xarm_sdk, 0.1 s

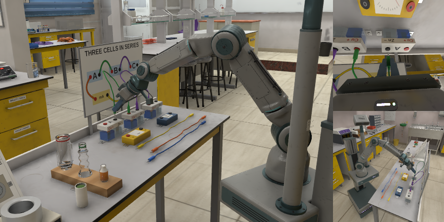R 627 397 123, 56 39 -73, -57 82 0, 10. Base. Camera -609 926 530, 81 -51 -30, -54 -84 -2
arm.set_servo_cartesian([626.7, 396.6, 122.9, -180.0, 42.7, -145.1])
arm.set_gripper_position(77)
base.move(0.0, 0.0, 0.0)

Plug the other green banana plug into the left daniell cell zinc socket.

arm.set_servo_cartesian([628.3, 397.0, 119.3, -180.0, 42.7, -145.1])
arm.set_gripper_position(0)
base.move(-0.1, 0.0, 0.0)
